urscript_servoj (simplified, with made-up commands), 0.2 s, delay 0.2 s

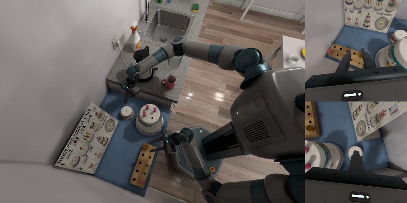R joints 42 53 -54 89 -110 59 -16, 670 -363 209, 33 29 -90, 66 -75 0, 0. L joints 22 8 -62 115 -16 -98 -121, 534 -23 223, 69 1 -73, -1 -100 -1, 40. Torso joints 927. Base. Camera 568 111 1196, -8 -41 -91, -99 15 2
right: servoj([0.7352, 0.9262, -0.9375, 1.5446, -1.9135, 1.0322, -0.2757])
right: rq_move(255)
left: servoj([0.3772, 0.1452, -1.0847, 2.0143, -0.2737, -1.7047, -2.1194])
left: rq_move(174)
set_torso([0.927])
set_base([0.000, 0.000, 0.0000])

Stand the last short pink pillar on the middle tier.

right: rq_move(254)
left: servoj([0.3190, 0.2030, -0.9713, 1.9024, -0.3816, -1.6874, -1.9262])
set_base([0.000, 0.000, 0.0002])
